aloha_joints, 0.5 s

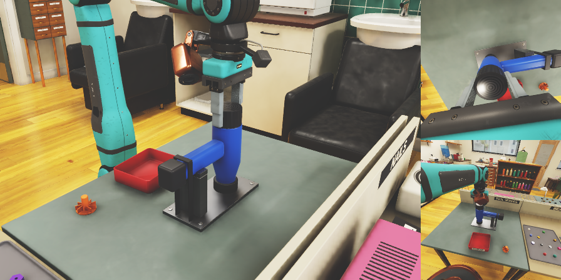R joints 16 -14 109 0 85 167, 500 -125 179, 0 0 -100, -5 -100 0, 58. Camera 870 -783 477, -48 77 -42, 85 53 1
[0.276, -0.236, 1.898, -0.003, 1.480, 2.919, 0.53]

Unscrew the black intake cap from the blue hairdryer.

[0.276, -0.237, 1.899, -0.004, 1.478, 2.309, 0.44]
